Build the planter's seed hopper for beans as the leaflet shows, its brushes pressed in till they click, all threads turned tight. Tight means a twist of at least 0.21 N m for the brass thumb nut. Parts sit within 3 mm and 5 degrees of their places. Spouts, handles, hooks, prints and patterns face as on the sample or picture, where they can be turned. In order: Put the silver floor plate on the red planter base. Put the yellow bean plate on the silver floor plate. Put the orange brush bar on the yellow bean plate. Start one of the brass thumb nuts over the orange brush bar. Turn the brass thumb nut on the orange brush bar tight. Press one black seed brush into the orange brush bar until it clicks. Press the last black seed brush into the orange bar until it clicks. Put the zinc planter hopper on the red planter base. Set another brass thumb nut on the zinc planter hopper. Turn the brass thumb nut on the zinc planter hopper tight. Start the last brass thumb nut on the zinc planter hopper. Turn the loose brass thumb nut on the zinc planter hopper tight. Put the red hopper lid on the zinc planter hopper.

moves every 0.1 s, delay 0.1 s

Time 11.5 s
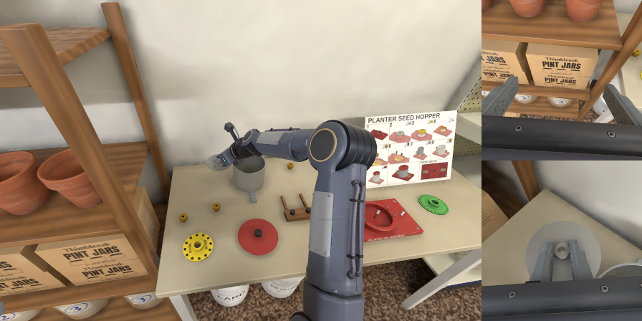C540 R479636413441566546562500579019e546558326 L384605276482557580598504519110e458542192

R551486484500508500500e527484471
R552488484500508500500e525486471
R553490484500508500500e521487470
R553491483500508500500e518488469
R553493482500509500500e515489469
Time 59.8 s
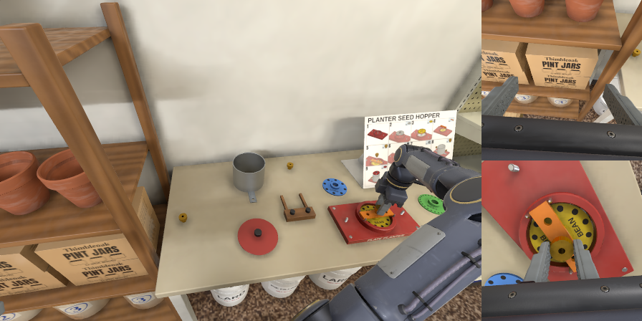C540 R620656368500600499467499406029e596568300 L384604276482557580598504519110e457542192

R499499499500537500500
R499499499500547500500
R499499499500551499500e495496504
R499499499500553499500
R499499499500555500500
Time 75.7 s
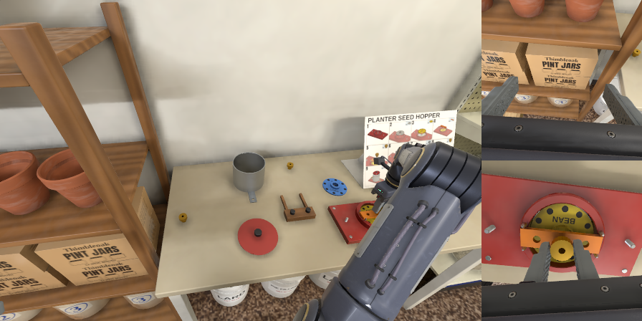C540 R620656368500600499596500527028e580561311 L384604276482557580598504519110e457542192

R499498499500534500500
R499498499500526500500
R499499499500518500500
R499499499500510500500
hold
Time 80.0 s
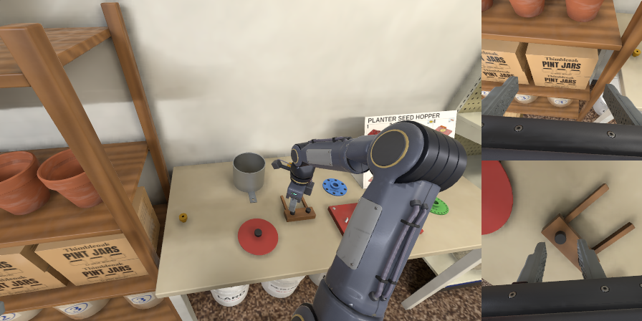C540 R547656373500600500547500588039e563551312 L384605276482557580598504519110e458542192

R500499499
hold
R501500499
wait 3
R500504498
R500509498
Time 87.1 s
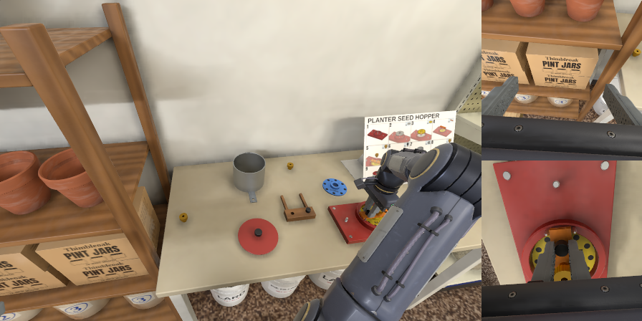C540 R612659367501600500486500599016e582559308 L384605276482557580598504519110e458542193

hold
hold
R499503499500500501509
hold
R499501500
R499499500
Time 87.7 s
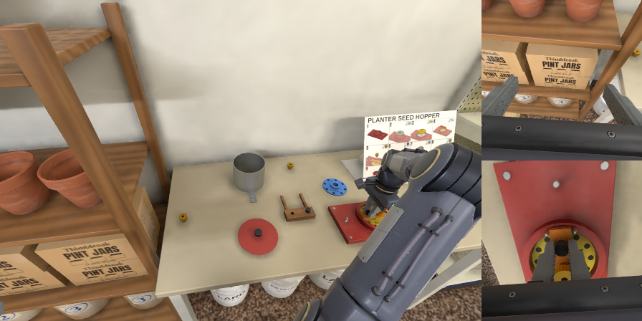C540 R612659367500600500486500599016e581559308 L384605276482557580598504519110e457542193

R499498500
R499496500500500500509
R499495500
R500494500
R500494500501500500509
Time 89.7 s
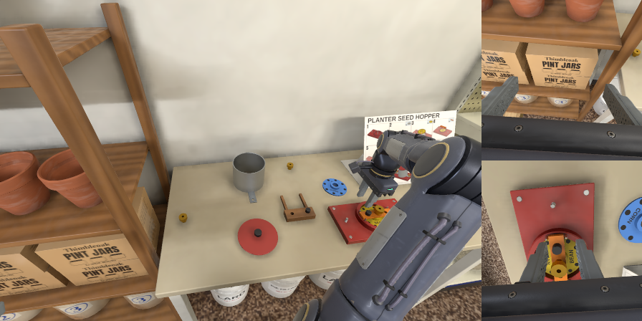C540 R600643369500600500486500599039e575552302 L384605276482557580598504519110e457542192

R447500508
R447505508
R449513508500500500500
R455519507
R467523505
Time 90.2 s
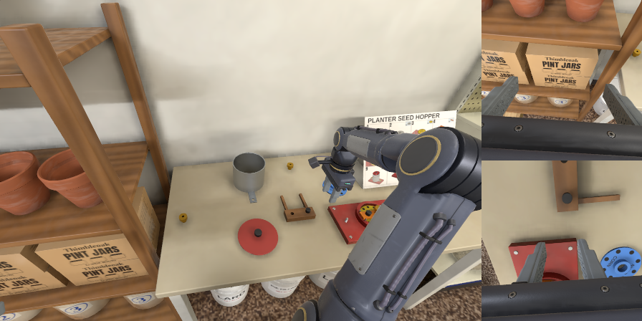C540 R575643373500600500486500599040e569550304 L384605276482557580598504519110e457542192

R480524502e502509513
R492519500
R498514499
hold
R500501500
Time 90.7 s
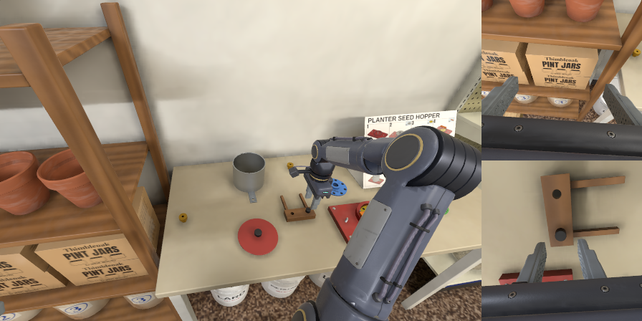C540 R562655375500600500486500599040e569553310 L384605276482557580598504519110e457542192

hold
hold
R500504498
R499509498
R499516498
R499519498
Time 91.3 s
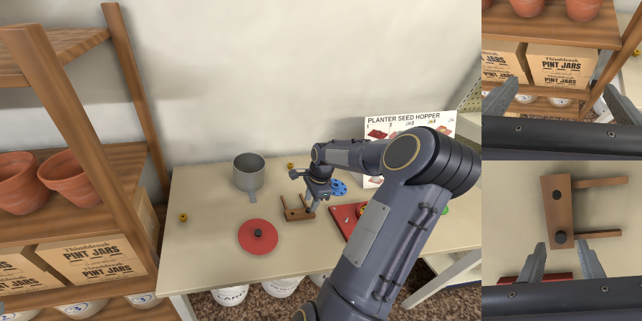C540 R562657375500600500486500599040e569554311 L384605276482557580598504519110e457542192

R500517497
R500511498
R500505499
hold
hold
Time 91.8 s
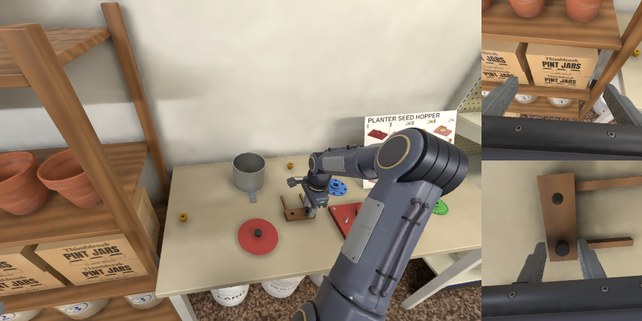C540 R562666374500600500486500599040e570557315 L384605276482557580598504519110e457542192

R500499499500500500460
hold
hold
hold
hold
hold
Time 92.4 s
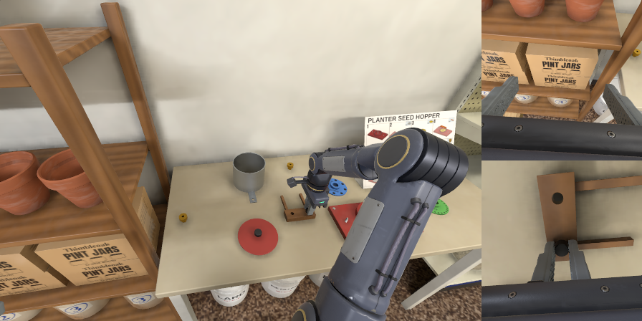C540 R562666374500600500486500599016e570557315 L384605276482557580598504519110e457542192

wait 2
R500492500
R500483500
R504471499
R510461498
R523459497
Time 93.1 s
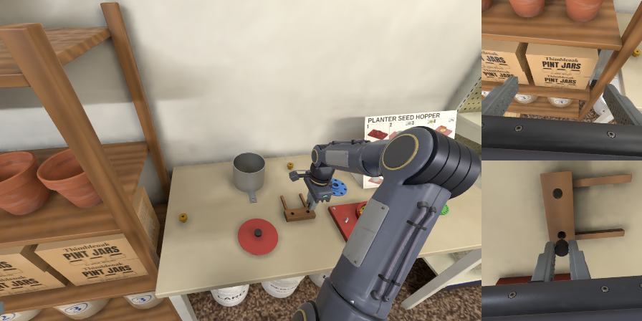C540 R563656374500600500486500599016e569554311 L384605276482557580598504519110e457542192

R535462497
R543469496
R548474496
R551479496
R551484495
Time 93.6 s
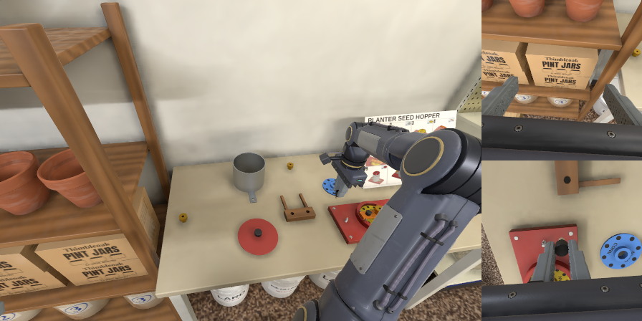C540 R584639373499600500486500599016e571549302 L384605276482557580598504519110e457542192

R554488495e514507500
R554493495
R555500495
R552508496
R548519496
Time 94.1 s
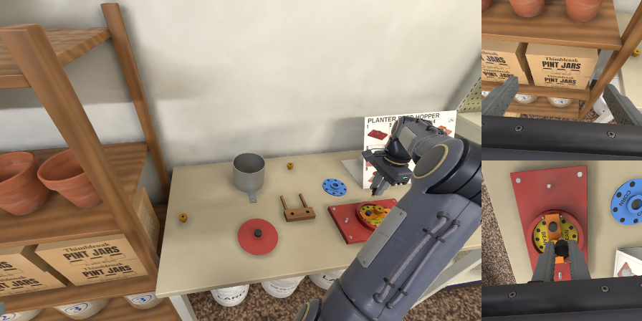C540 R613636371499600499486500599016e578554304 L384605276482557580598504519110e457542192

R541528496
R526531497
R513530498
R503522499
R499514499
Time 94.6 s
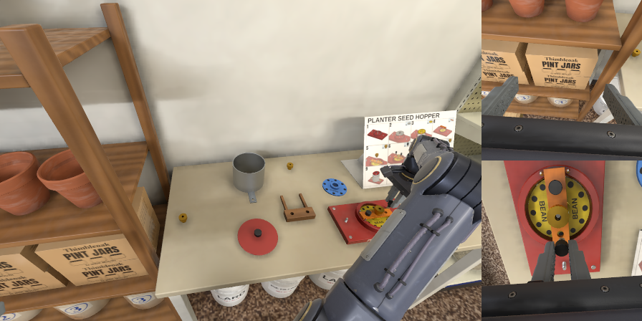C540 R629651369499600499486501599016e586565309 L384605276482557580598504519110e457542192

R499506499
hold
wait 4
R498498500
hold
hold
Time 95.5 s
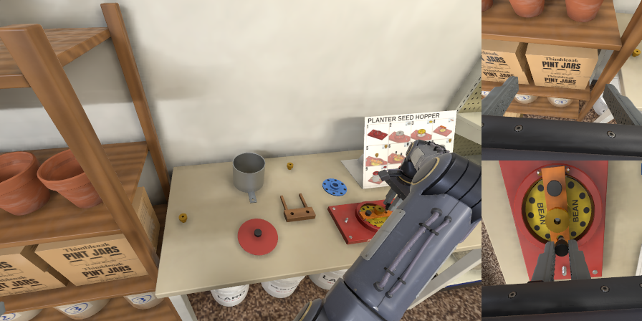C540 R629653370500600500486500599016e587566310 L384605276482557580598504519110e457542192

hold
R500501498
R501503497
R501505497
R500506498
R499508499
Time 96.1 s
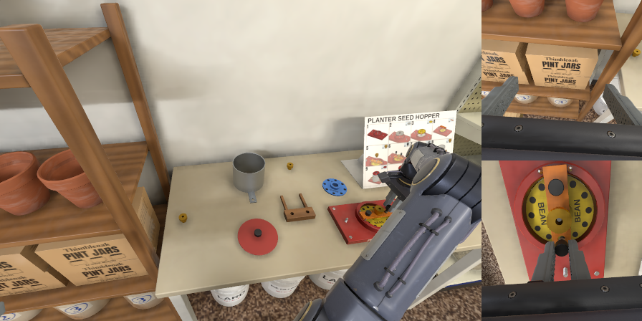C540 R629655369500600500486500599016e587566310 L384605276482557580598504519110e457542192

R500508499
R500505499
hold
hold
R500502500
R499500501
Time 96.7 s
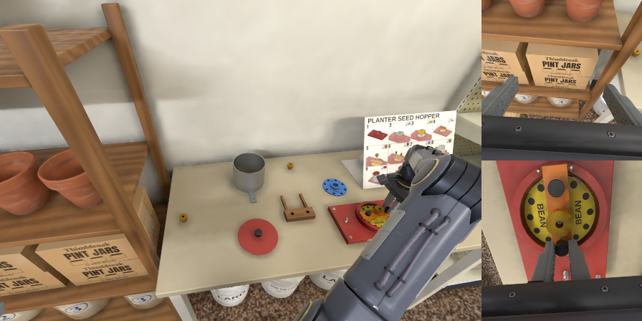C540 R629657369500600500486500599016e588567311 L384605276482557580598504519110e457542193

R499500500
hold
R499500498
hold
R500500497
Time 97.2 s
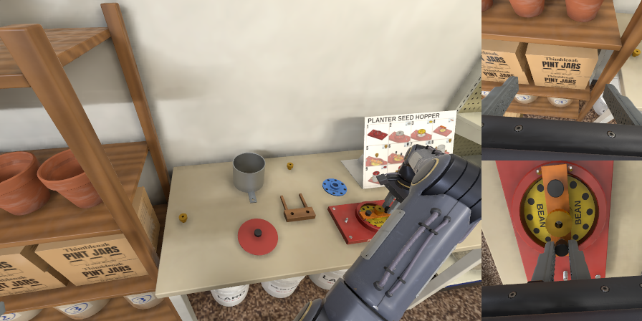C540 R629657369500600500486500599016e588567311 L384605276482557580598504519110e457542192

hold
R501499499
hold
R501499500
hold
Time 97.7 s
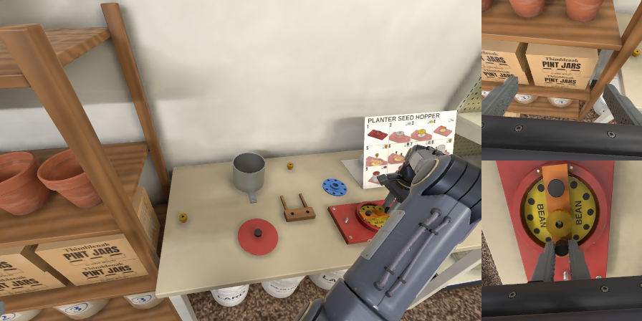C540 R629657369499600500486500599016e588567311 L384605276482557580598504519110e457542192

R500499501
R499499501
R499499500
hold
R499500498
R500501498
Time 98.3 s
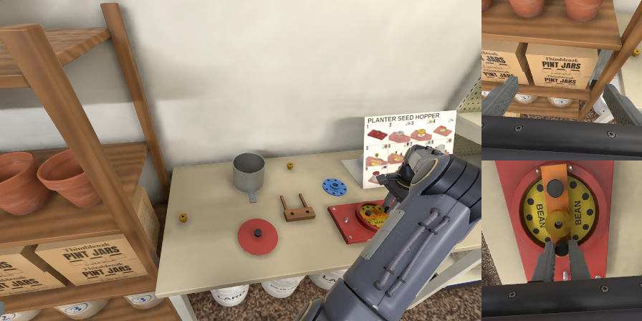C540 R629658369500600500486500599016e588567311 L384605276482557580598504519110e457542192

R500501499
hold
hold
hold
R500502499
R500505499
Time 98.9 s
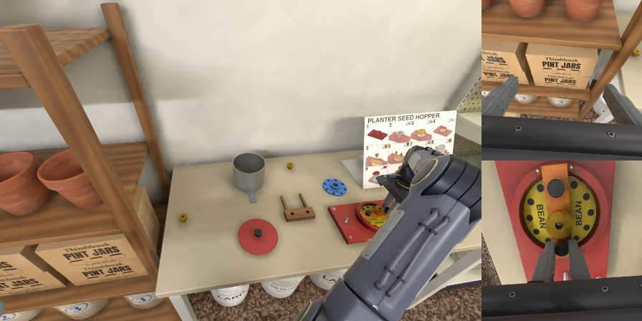C540 R629658369500600500486500599016e588567311 L384605276482557580598504519110e457542192

R500507499
R500509499
R500512499
R500514499
hold
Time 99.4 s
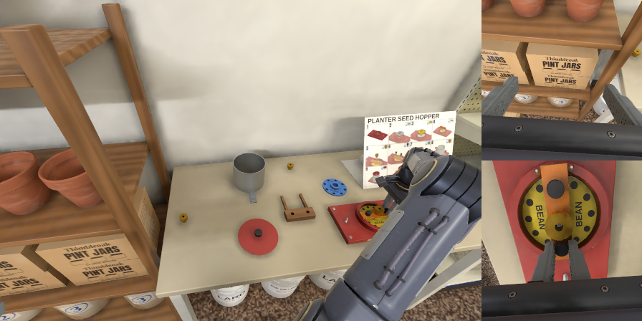C540 R630659369500600500486500599016e589568312 L384605276482557580598504519110e458542193

hold
R500508499
R500504499
R500503499
hold
hold
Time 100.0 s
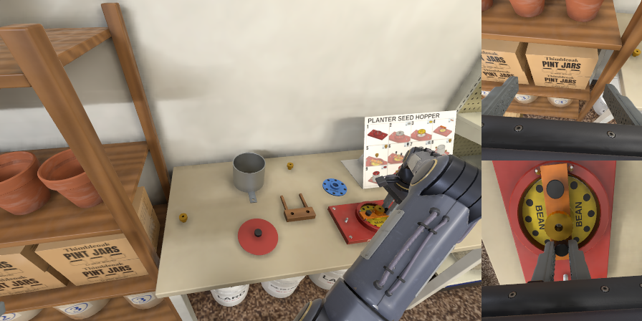C540 R629659369500600500486500599016e588568311 L384605276482557580598504519110e457542193

R500503499500500500509
hold
R500501499
R500499499500500500509
R500498499
R500496499e502500497
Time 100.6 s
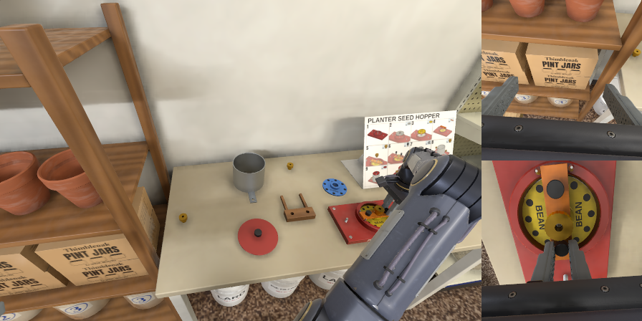C540 R629659369500600500486500599017e588568311 L384605276482557580598504519110e457542192

R500495499
R500494499
R500493499500500500509
R500494499
R500496499500500499509
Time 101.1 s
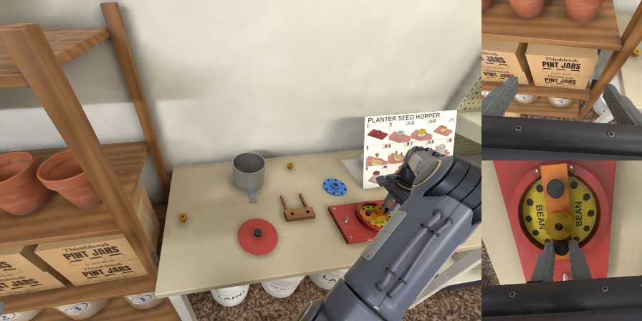C540 R629658369499600500486500599018e588567310 L384605276482557580598504519110e457542192

hold
hold
R499498499500500500512
hold
R499499499
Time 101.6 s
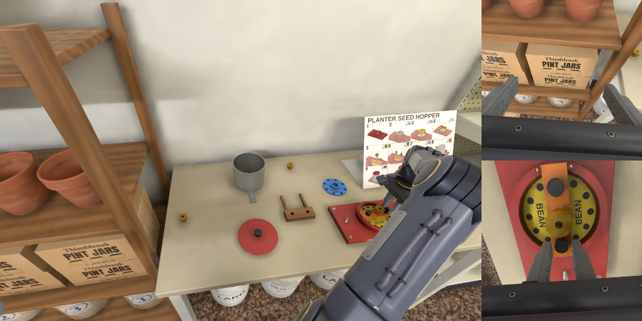C540 R629658369500600500486500599029e588567310 L384605276482557580598504519110e457542192

R499494499
R498486499
R494473502500500501500
R489464505500501502504
R477462512500504504500
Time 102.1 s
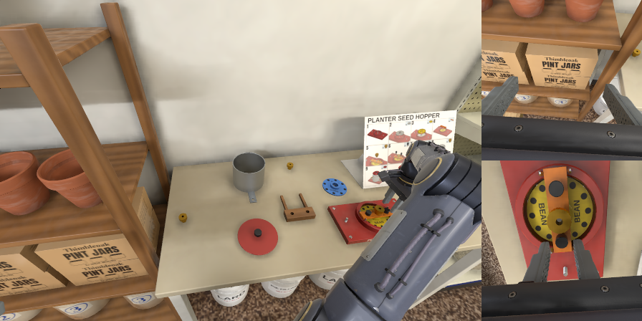C540 R628652369500600500486500599030e587565309 L384605276482557580598504519110e457542192

R466466518499506506500
R459472521499507508500
R455476523499507509500
R454481524500507509500
R453484526500508509500
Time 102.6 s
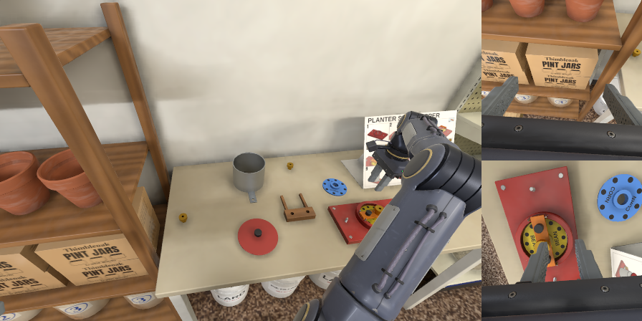C540 R610634379488599499496500600034e581562312 L384605276482557580598504519110e457542192

R452486526500508509500
R452488526501508509500
R452490526501508510500
R452491526501508510500e495507511
R451492527502508509500
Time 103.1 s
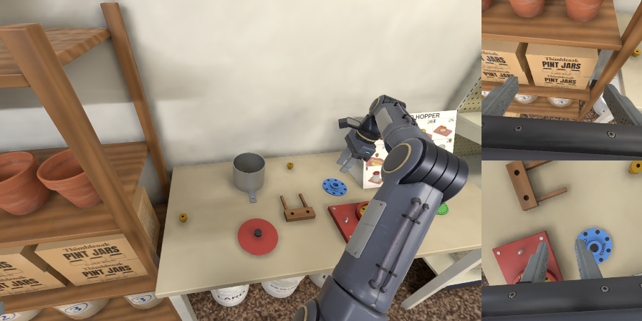C540 R587628392473596502510500600034e576564318 L384605276482557580598504519110e457542192

R452493527502508509500
R451494527503507509500
R452496527503507509500
R452496527503508509500
R452498527503508509500
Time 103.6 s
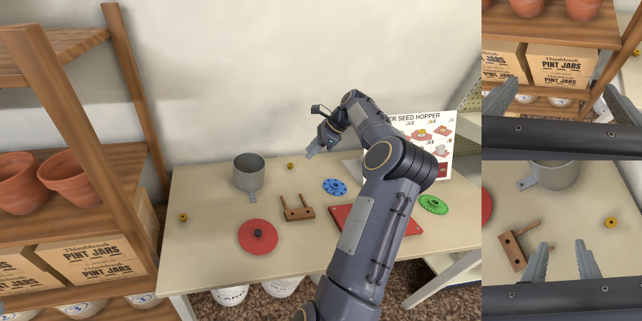C540 R558625409456589511525500597034e571567325 L384605276482557580598504519110e457542192

R452500527504508508500
R453502527504508508500
R453504527504508509500
R453506527504508509500
R456511525504507507500
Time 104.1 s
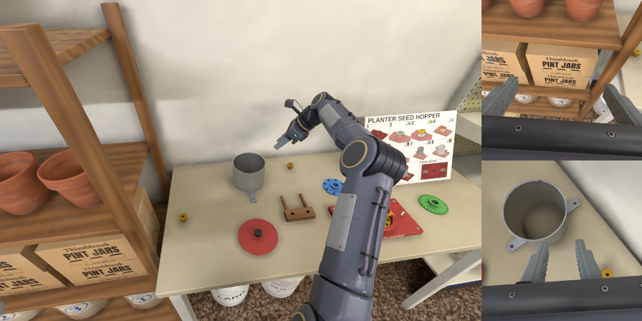C540 R532626424445580523540500592034e564572333 L384605276482557580598504519110e457542192

R459515523504506506500
R471519517503504504500
R481521511
R492518504501501501500
R498512500
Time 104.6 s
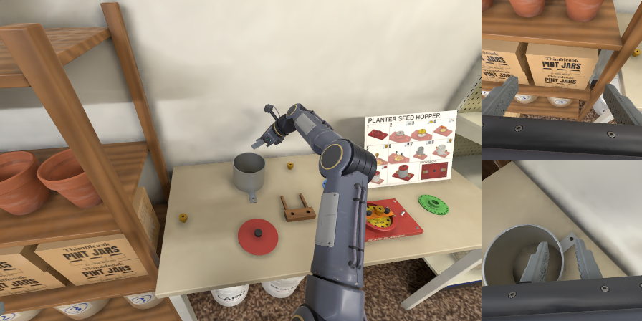C540 R513635435440574532548500588034e557579340 L384605276482557580598504519110e458542192

R501506498
hold
hold
hold
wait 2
R501499499e503503500
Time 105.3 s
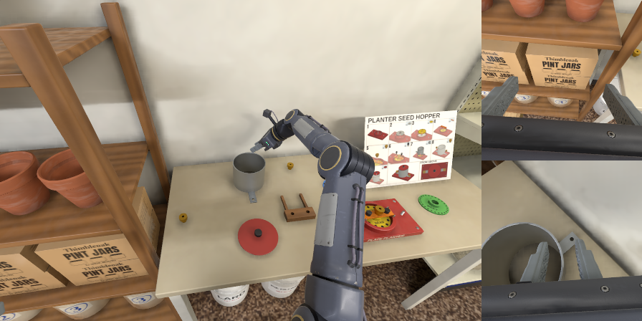C540 R513639436440573533548500588034e558580340 L384605276482557580598504519110e458542192

hold
hold
hold
hold
R499504497
R499510496
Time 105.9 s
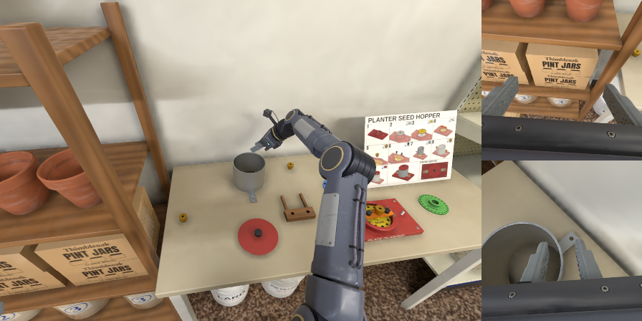C540 R513639436440573533548500588034e558581340 L384605276482557580598504519110e458542192

R500517497
R500521498
R500518499
R500511499
R500505499
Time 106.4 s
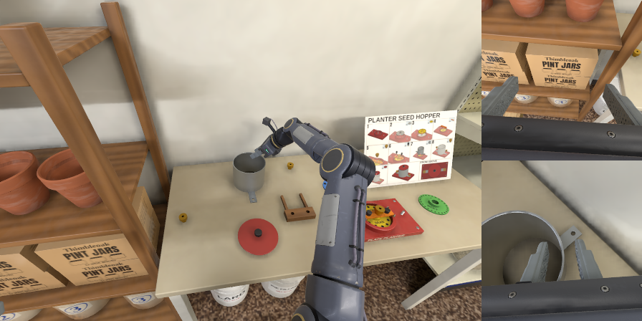C540 R513647435440573533548500588034e560583341 L384605276482557580598504519110e458542192

hold
hold
R500498499500500500466
hold
hold
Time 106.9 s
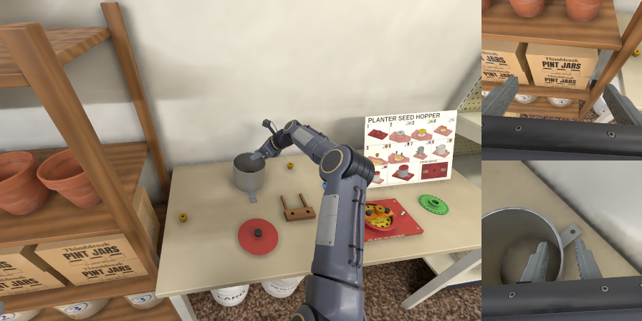C540 R513649435440573533548500588034e560584341 L384605276482557580598504519110e458542192

hold
hold
hold
hold
hold
hold
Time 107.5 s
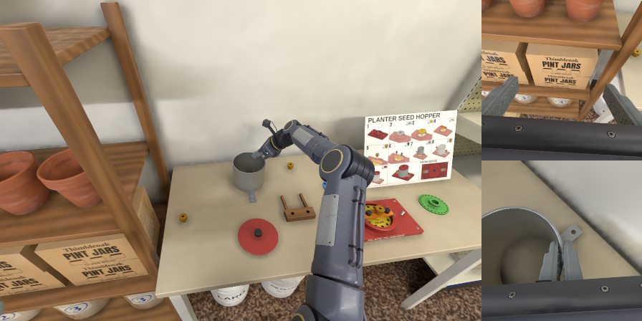C540 R513649435440573533548500588004e560584341 L384605276482557580598504519110e458542192

hold
R500493498
R501484498
R507471494500502500500
R516462489500505500500
R528461483499510501500
R536465478499514501500
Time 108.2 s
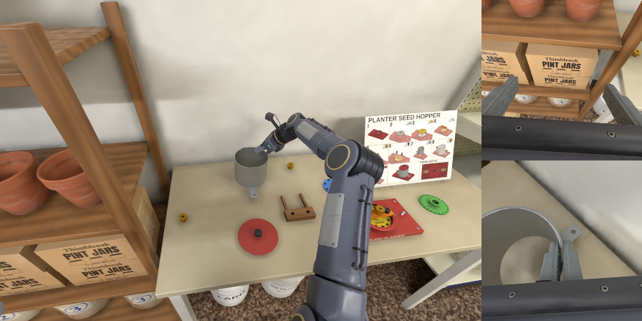C540 R515641433441573534550499587004e561576336 L384605276482557580598504519110e458542192

R541471476500516500500
R543474474500517500500
R544479474499517500500
R546480473499518500500
R545483473499517501500
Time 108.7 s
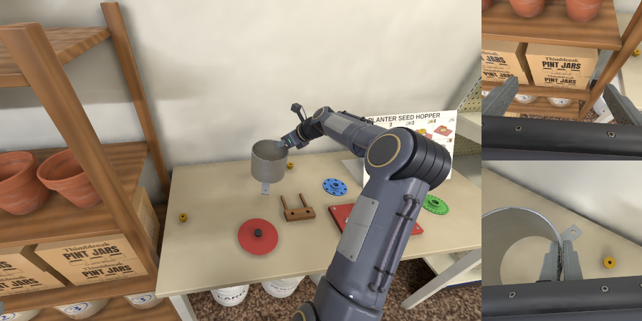C540 R536625422453573550572500569004e568557316 L384605276482557580598504519110e458542192

R547484472500518501500
R548486471500518500500
R548487470499518500500
R547489471499517500500
R548491471500518500500
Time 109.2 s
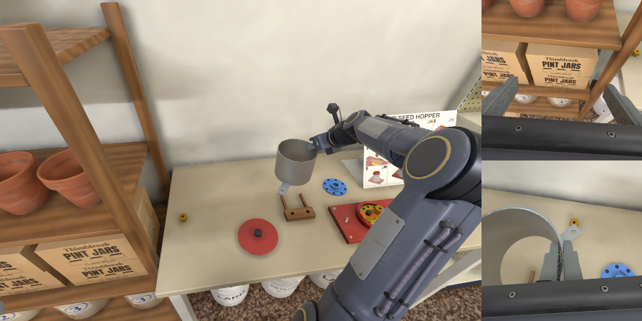C540 R564616406474573563593500538004e568546297 L384605276482557580598504519110e457542192

R549492470500518500500
R549493470500518501500
R548494470500518501500
R549496469500518500500
R549498469500517500500
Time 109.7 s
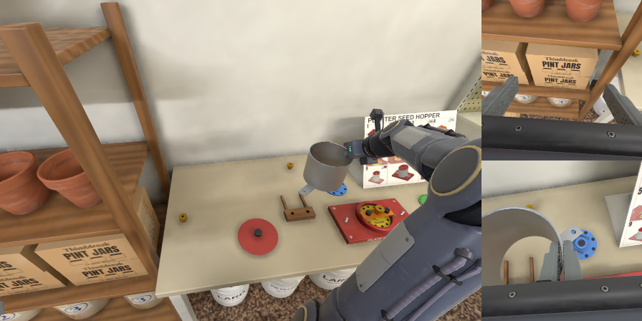C540 R591613391497573568600500505004e564540284 L384604276482557580598504519110e457542192

R550500468500518501500
R548502469500518501500
R548505469499518500500
R547510470500517500500
R544515471500516500500
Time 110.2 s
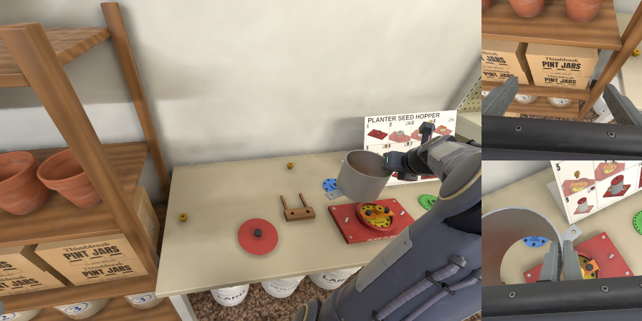C540 R615614376517573566597500475004e562539280 L384604276482557580598504519110e457542193

R538524474500513500500
R529531480500508500500
R516532489500504501500
R504528496
R499520499e511505505
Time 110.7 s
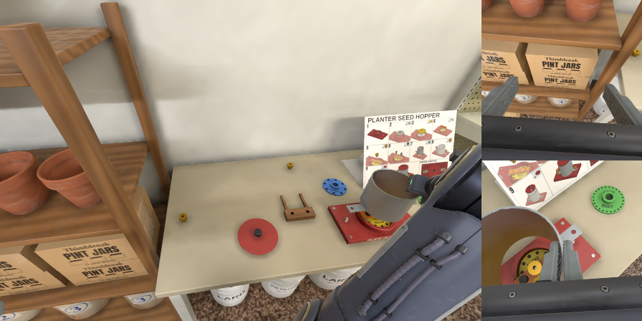C540 R636628363532574560588500453004e567542286 L384604276482557580598504519110e457542193

R499512499
R499504498
hold
hold
hold
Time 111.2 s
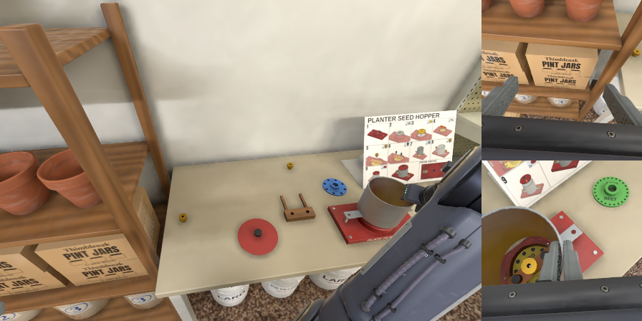C540 R636635363532574560588500453004e570544288 L384605276482557580598504519110e457542192

hold
hold
R499498500
R498498501
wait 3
R499503498501500500500
